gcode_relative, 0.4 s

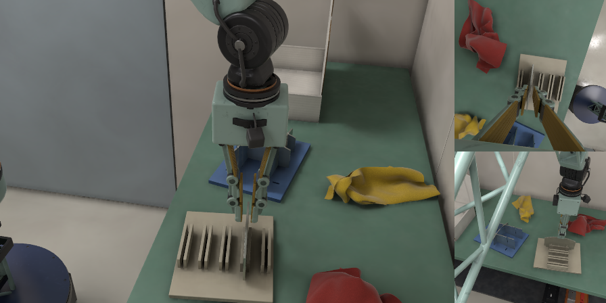R 842 -188 130, 0 0 -100, -99 -11 0, 16. Camera 937 -884 743, -15 81 -57, 98 19 1

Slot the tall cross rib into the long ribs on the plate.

G91 G1 X0.5 Y0.0 Z-30.6
